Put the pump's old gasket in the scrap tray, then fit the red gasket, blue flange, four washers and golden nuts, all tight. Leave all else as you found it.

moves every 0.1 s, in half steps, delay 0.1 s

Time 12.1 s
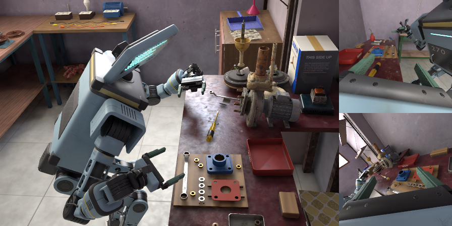C533 R493702481580507560554535424110e399751473 L514715618483507402403518518110e460752685

hold
R500496500 L500496500
R500488500e498490499 L500488500e499486504
R498478499e498480499 L498478499e498472506
R498470499e498470499 L498468499e496462505
R500462500e498464495 L500460500e499454504
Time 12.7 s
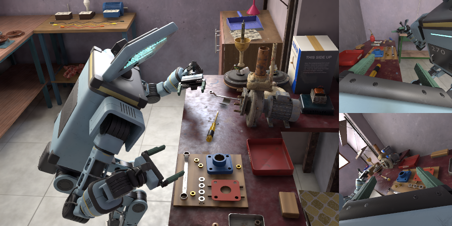C533 R493698481580507560554535424110e399747472 L514711618483507402403518518110e459747686

R500452500e499458491 L502450501e500450504
R500446500501500498500e503456488 L500446500501500498500e503448503
R500452500e501460492 L500452500e501452503
R500458500e500462494 L500458500e499456502
R500460500e502464494 L500460500e497458501
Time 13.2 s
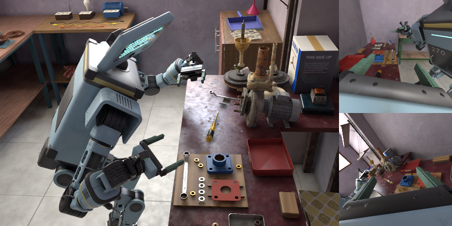C533 R493685481580506560555535424110e399736470 L514697618484508402403518518110e460734687

R500462500e501464496 L500462500e497458501
R500460500e502462494 L500460500e497456501
R500460500e501464496 L500460500e497456501
R500462500e503464497 L500462500e496458499
R500458500e503462497 L500458500e498456499
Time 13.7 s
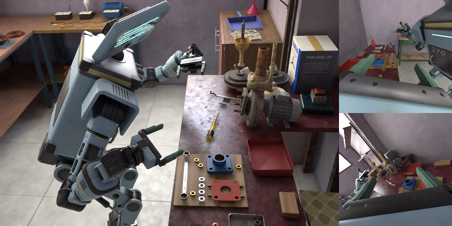C533 R493674481580506560555535424110e399726469 L514687618484508402403518518110e459722687

R500456500e502460494 L500454500e497452501
R500460500e501462498 L500458500e496452500
R500458500e503462497 L500458500e496452500
R500456500e503462497 L500456500e496450499
R500458500e501460498 L500458500e494450498
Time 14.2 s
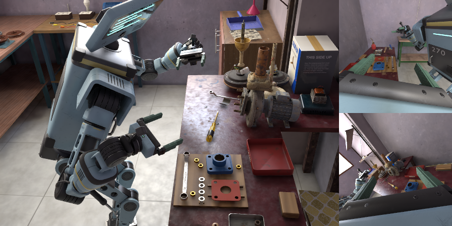C533 R493662481580506560555535424110e400716467 L514674618484508402403518518110e458709687

R500458500e500460500 L498458499e494448498
R500456500e501460498 L498458499e492446499
R500458500e501460498 L500458500e493444497
R500460500e500462500 L502460501e491444496
R500466500e497464501 L500468500e488446493
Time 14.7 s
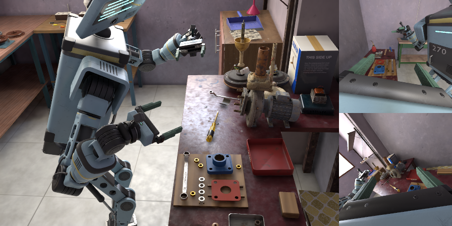C533 R493650481580506560555535424110e401705467 L514663618484508402403518518110e456694686

R501478498e496470505 L500480500e486454492
R502492501499500502500e497482503 L503494499499500502500e491474496
R502500501 L503502499
hold
R500496500500500500500
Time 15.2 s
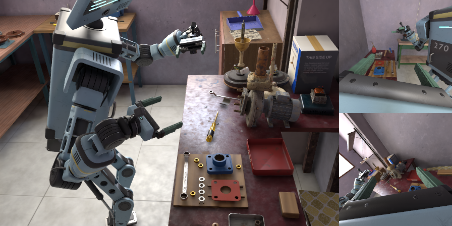C533 R493648481580507560554535424110e400701468 L514662618483507402403517518110e454688685

hold
hold
L500498500 B501501500
B506506502
B514513506
B522521510
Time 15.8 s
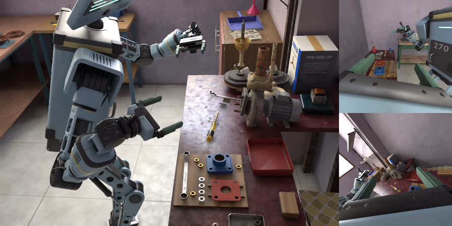C533 R494648483579507560555535424110e403700470 L515661620484507402403518517110e456688688

B527528512
B531531513
B531531513
B529528512
B523523510
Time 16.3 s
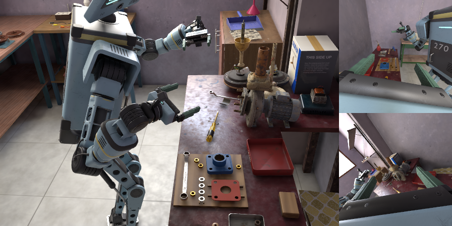C533 R511648506577507564558535427110e420700489 L526661644489507401402518513110e463688709

B516516507
B508508504
hold
hold
hold
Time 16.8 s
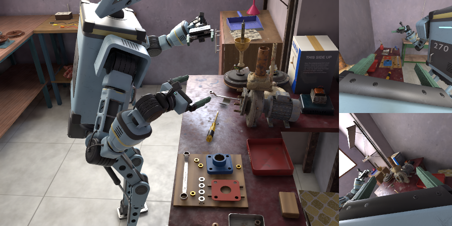C533 R517648515575507565559535428110e425700494 L529661652490507401402518511110e465688715

hold
hold
hold
hold
R506492507510496497474
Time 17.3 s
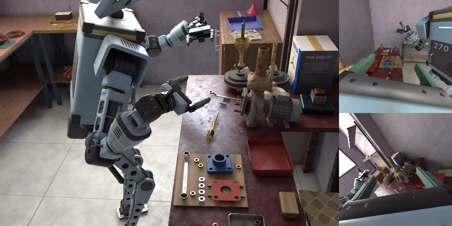C533 R517648515575507565559535428110e425700494 L529661652490507401402518511110e465688715

R512482518519494497500
R518472524526490493500
R521468530531488493500
R524464531535488492500
R524464531535488492500 L500500500
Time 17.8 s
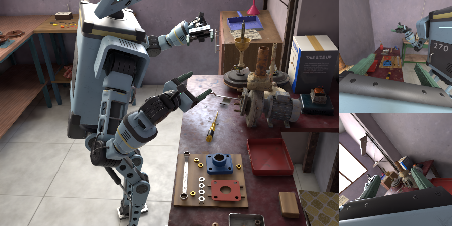C533 R521641520570489571567547442084e433704497 L529661652490507401402518511110e465688715

R524464531535488492500
R523466529535486492500
R524466527536486495500
R526468526536486497500
R526468526535486499500
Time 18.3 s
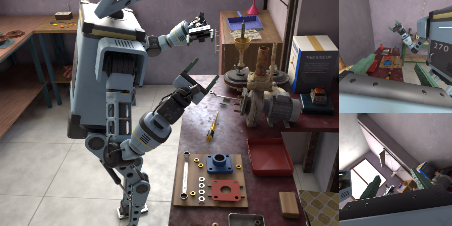C533 R528632528559461571575558469084e444709502 L529661652490507401402518511110e465688715

R526468526535486499500
R526470526536486501500
R527472524535486503500
R529474524535484505500
R530476527535484505500
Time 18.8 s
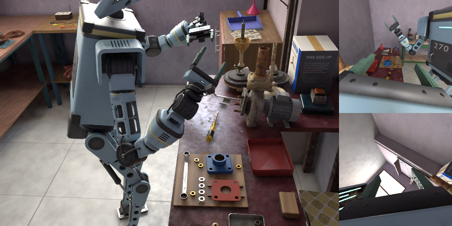C533 R535623535551440562577564500084e455713509 L529661653490507401402518511110e465688715

R533478530534484507500
R535480531533484509500
R536484534530484512500
R539486537529482514500
R540490540531482514500
